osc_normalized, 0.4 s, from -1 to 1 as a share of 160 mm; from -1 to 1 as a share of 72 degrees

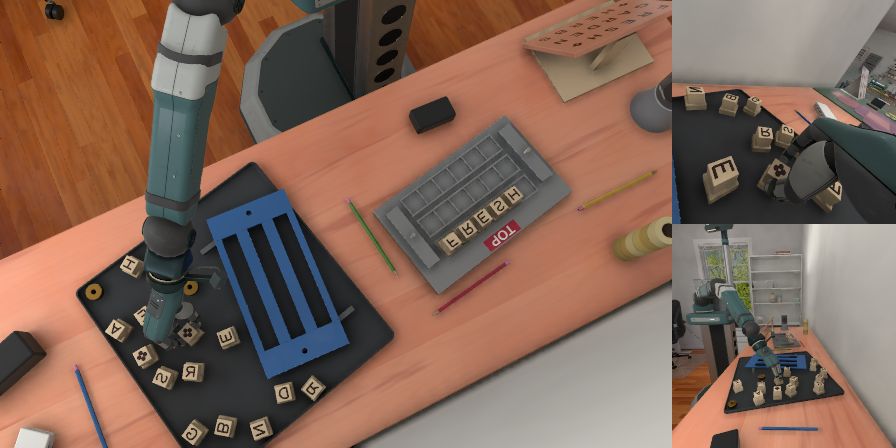R 562 591 789, -10 28 -95, 89 45 4, 13, tips 16 25 125, 15 63 125, 6 43 73. Base. Camera 346 768 1849, -10 -22 -97, -90 44 0

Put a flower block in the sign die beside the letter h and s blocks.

[-0.008, 0.008, -0.005, -0.176, -0.146, 0.280, 0.78, 0.000, 0.000, 0.000, 0.000, 0.000, 0.000, 0.000, 0.000, 0.000, 0.000, 0.000, 0.000]
